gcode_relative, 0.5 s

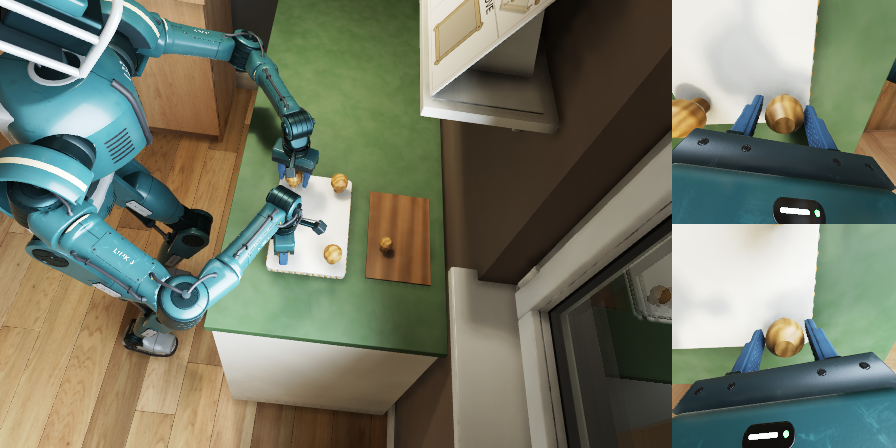R 468 -94 48, 1 0 -100, 19 -98 0, 56. L 466 125 48, 0 -1 -100, -97 25 0, 56. Base. Camera 536 -688 1165, 4 52 -85, 99 9 11

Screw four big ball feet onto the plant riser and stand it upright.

T1 G91 G1 X0.6 Y-0.2 Z-0.1 A-0.2 B0.1 C-11.1 S38.2
T2 G91 G1 X0.5 Y0.3 Z-0.3 A-0.2 B-0.4 C-10.6 S38.2
